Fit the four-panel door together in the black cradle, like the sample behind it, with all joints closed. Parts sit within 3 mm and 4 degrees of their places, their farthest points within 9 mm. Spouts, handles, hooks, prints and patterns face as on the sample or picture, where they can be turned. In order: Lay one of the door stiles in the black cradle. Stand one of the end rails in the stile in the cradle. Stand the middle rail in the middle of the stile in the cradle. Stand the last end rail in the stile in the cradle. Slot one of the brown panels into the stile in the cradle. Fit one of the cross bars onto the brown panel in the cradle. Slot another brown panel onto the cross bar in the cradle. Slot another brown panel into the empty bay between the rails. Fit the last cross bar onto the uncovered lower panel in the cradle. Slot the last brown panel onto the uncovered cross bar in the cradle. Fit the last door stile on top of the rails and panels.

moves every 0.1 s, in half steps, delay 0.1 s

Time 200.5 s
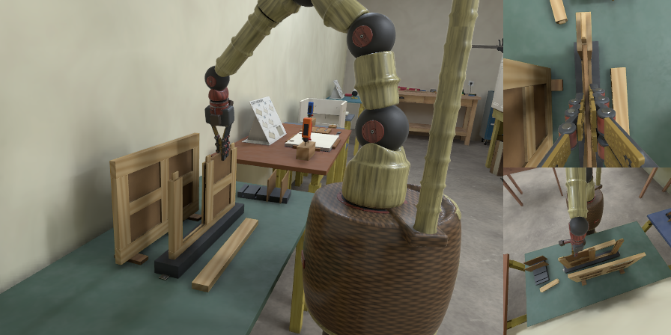C516 R477586590507597521594501467005e537453525

R503512497
R502496496
hold
hold
hold
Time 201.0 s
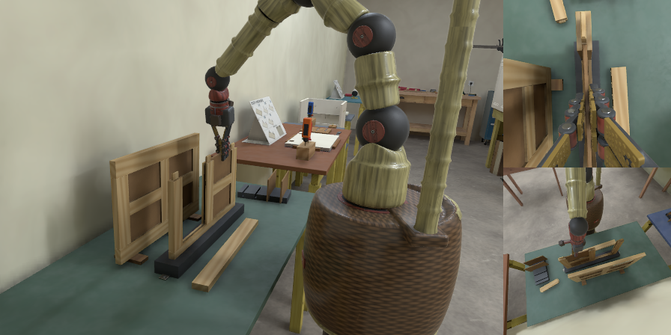C516 R476586590507597521594501467005e537453525

hold
hold
R503498499500500500516
hold
hold
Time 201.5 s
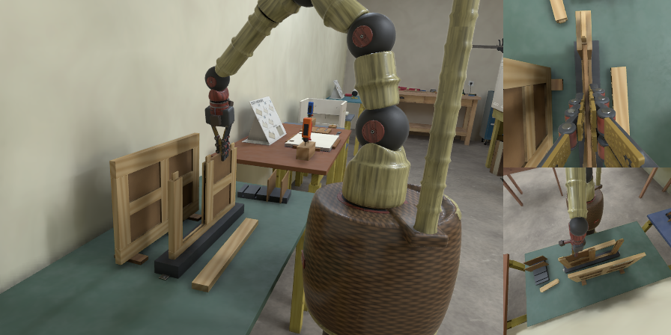C516 R477586590507598521594501467005e537453526

R503496497
hold
hold
R501496498502500501500
hold
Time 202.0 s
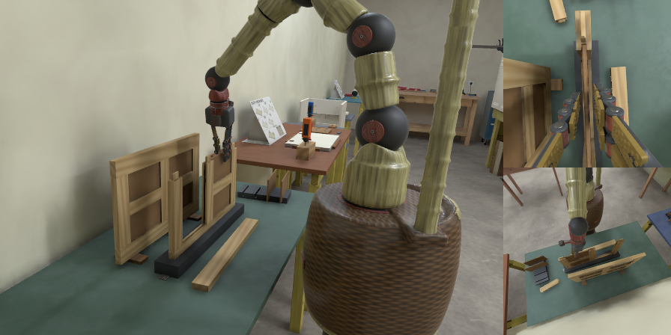C516 R477586590507598521594501467022e537453525

hold
hold
R503474497
R504452500
R507438503
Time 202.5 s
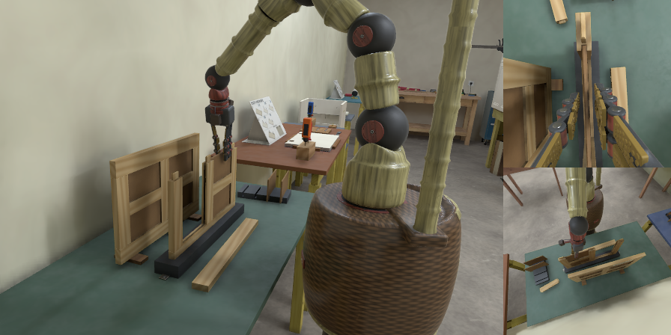C516 R477582590506597522594501467022e539451524

R518442508500500500503
R540446528500498500503
R564454548498498499503
R578470565498498499503
R581486573
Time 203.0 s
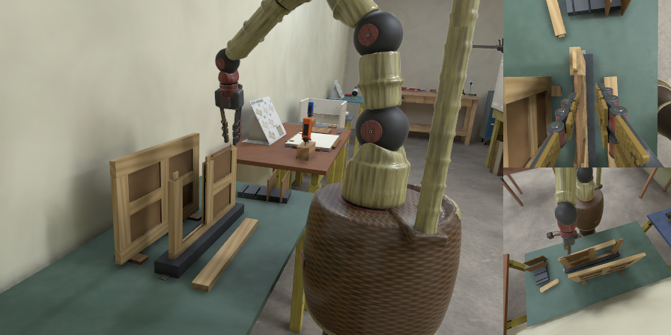C516 R488570600506598521595501468025e548446524

R580508577501498498500
R575522577
R571534577501498498500
R569542576
R565548575503498499500
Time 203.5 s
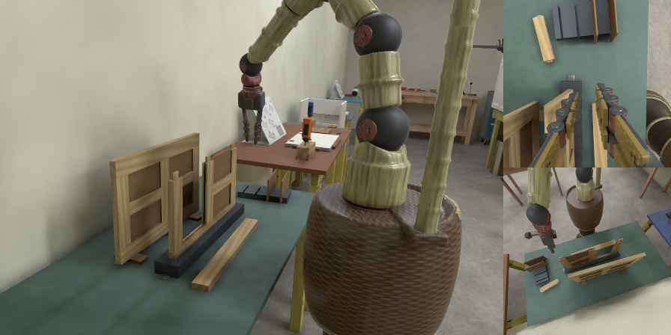C516 R507577621506598520595500470025e552450535

R564552572503496499500
R562554573
R560558572502498501500
R560560572502498501500
R560560572
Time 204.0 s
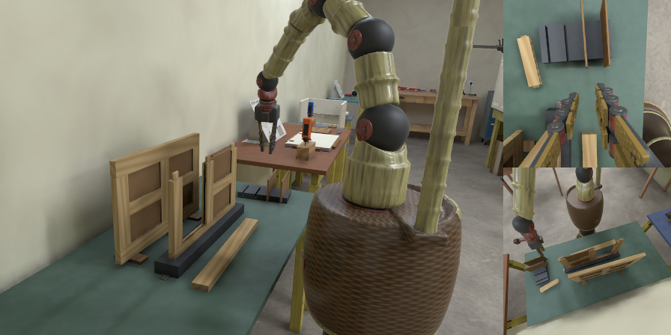C516 R522592640505598520596500472025e554460551

R558560571501496498500
R557560573
R559558574
R561554575502498501500
R559546574
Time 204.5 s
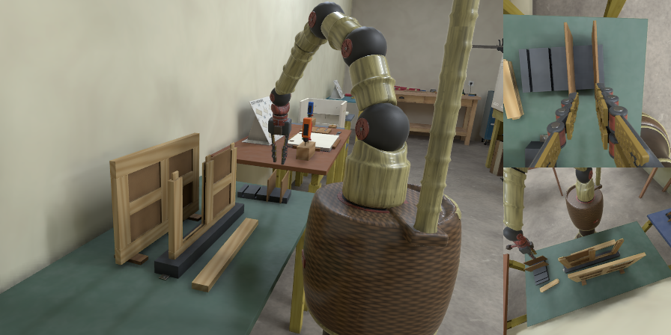C516 R537607660506598520597500474025e559474568

R554542570
R536544547
R517546521
R504530502
R501510498
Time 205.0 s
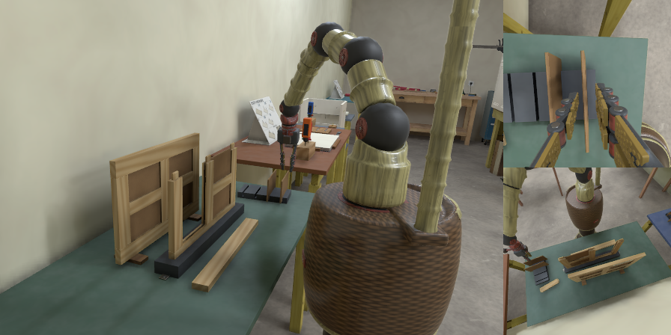C516 R545619671505598520597500475025e562485577

R501496498
hold
R501500498
R496516498500498500500
R495532498
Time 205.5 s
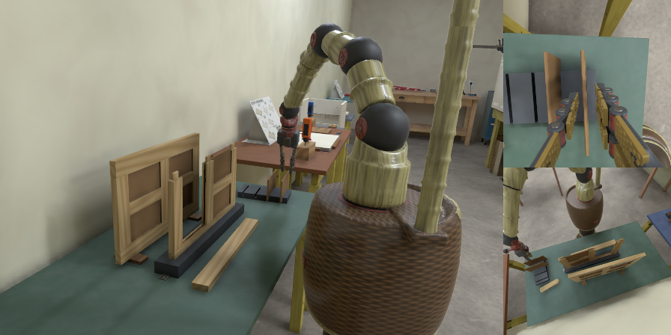C516 R545620671505598521597500475025e562486578

R495536498
R498530499
R502522501
R502520501
R503512499
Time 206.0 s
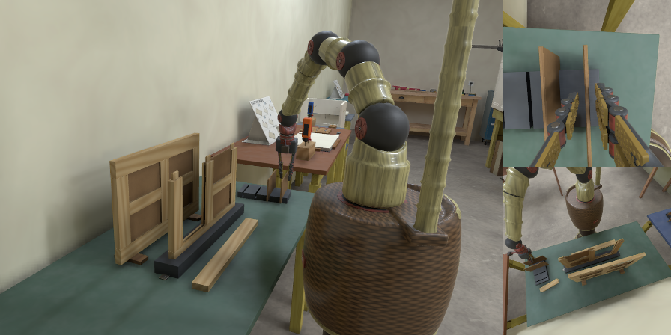C516 R544629671505598520597500475025e561492581

hold
hold
R501496498502500501475
R501496498
hold
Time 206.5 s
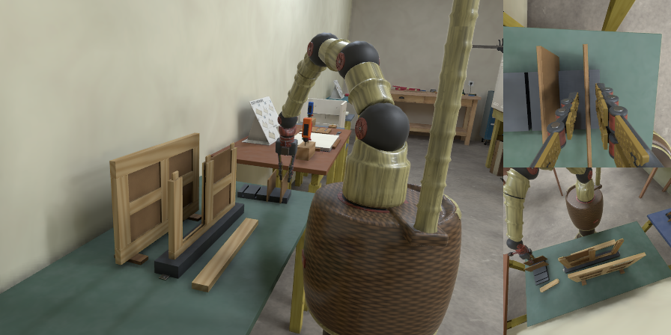C516 R544630671505598521597500475025e561492581

hold
hold
hold
hold
hold
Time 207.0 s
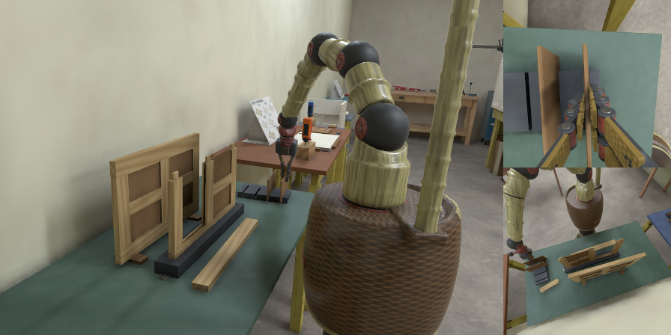C516 R544630671505598521597500475006e561492581

hold
hold
hold
hold
hold
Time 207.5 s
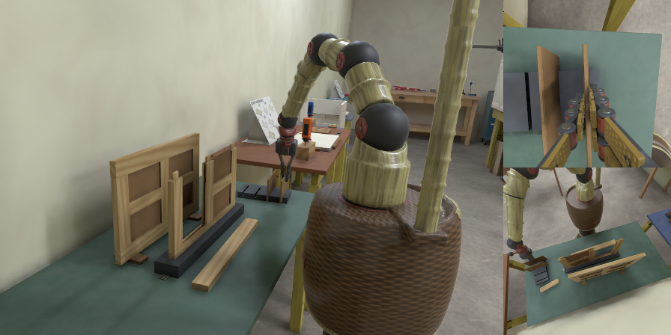C516 R544630671505598521597500475005e561492581

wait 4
R501494498
hold
hold
hold
R501474498
R500452496500500500500
R493436486
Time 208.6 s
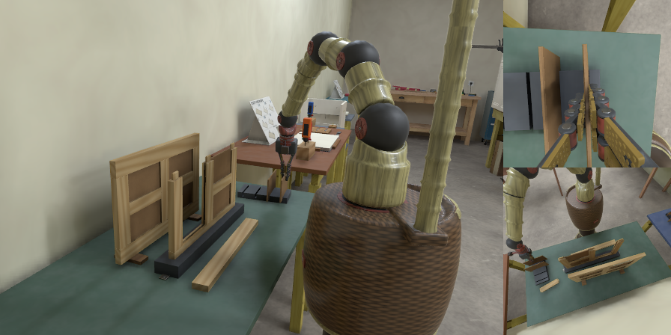C516 R544625672505598521597500475005e561489579

R484440467498500499500
R470440445498502495500
R457438429497502492500
R449438418496502489500
R447438418497502488500
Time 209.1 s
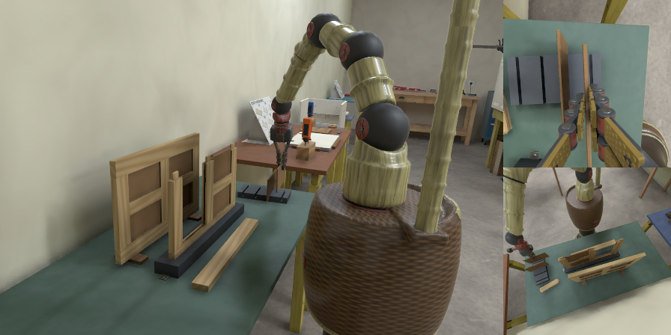C516 R535610657510597520597495474005e556475568

R445440417495502487500
R445442417494502489500
R442444418494502489500
R442444418495502487500
R440446417495502487500
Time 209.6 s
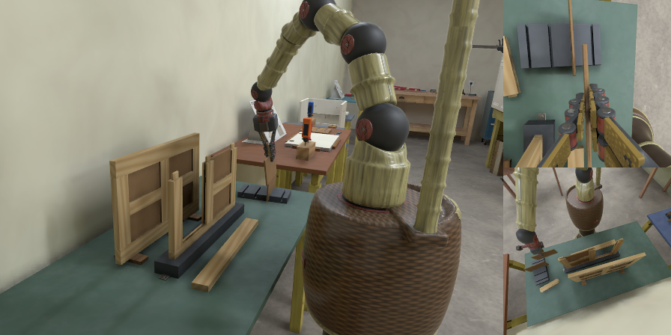C516 R520596636521596517595484473005e547464553

R441448415493502486500
R439448416493504486500
R439448416493504486500
R436450417495502487500
R437450415495502487500
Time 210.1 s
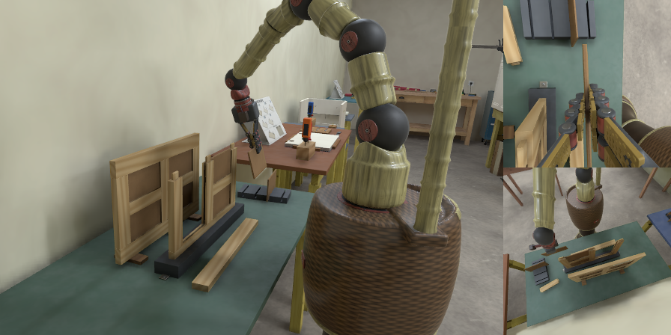C516 R504583615533593513592471472005e538459541

R437452415493504486500
R434454416493504486500
R434456416494502484500
R432456416496502485500
R432458416495502487500
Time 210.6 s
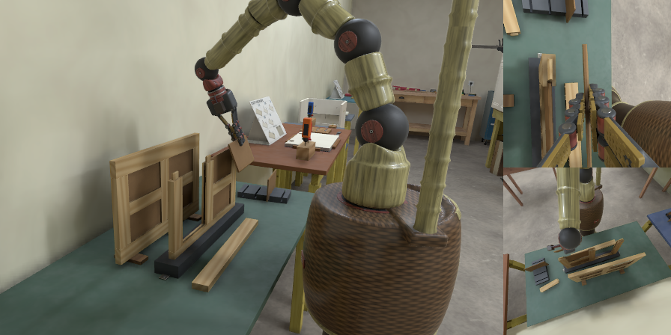C516 R487572594545589509587459472005e528458532

R432460416495504487500
R432460416495504487500
R430462415492504488500
R430466417494502489500
R428468416494502489500
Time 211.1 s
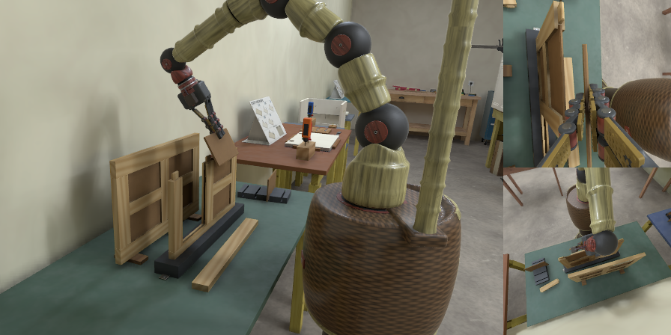C516 R469563572555584504581449472005e517462524

R426470415495502487500
R425472417494502489500
R424480420496502489500
R426486426495502491500
R435494439496502494500
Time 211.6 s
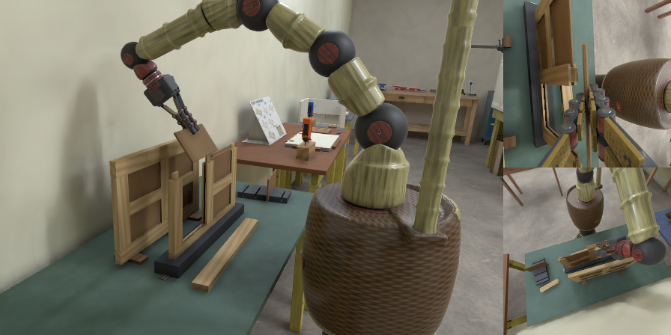C516 R450557552563578501575440473005e502473518

R449500456
R474500475
R495498491500500500500
hold
R504498500
